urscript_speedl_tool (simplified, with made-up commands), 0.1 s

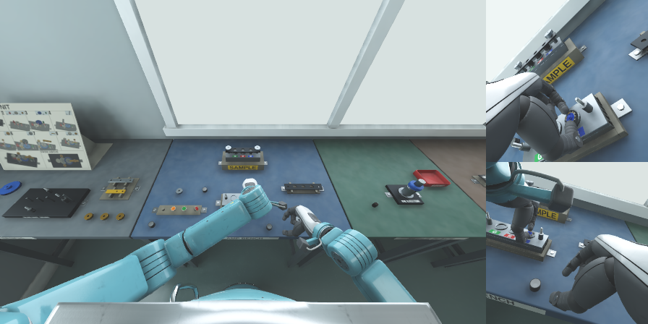R 143 547 209, -45 89 7, 16 0 99, 18, tips 15 23 124, 15 70 125, 6 43 75. L 30 570 323, -1 100 6, 14 6 -99, 6, tips 17 -31 106, 18 -60 108, 6 -44 68. Base. Head 0 48. Camera 606, 0 74 67, 100 0 0

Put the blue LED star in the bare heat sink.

right: speedl(in_tool([0.005, -0.001, 0.000, 0.00, 0.00, 0.00]), a=5)
right: rq_move(207)
right: set_thumb([0.000, 0.000, 0.000])
right: set_index([0.000, 0.000, 0.000])
right: set_middle([0.000, 0.000, 0.000])
left: speedl(in_tool([0.000, 0.000, 0.000, 0.00, 0.00, 0.00]), a=5)
left: rq_move(246)
left: set_thumb([0.000, 0.000, 0.000])
left: set_index([0.000, 0.000, 0.000])
left: set_middle([0.000, 0.000, 0.000])
set_base([0.000, 0.000, 0.00])
set_head([0.00, 0.00])
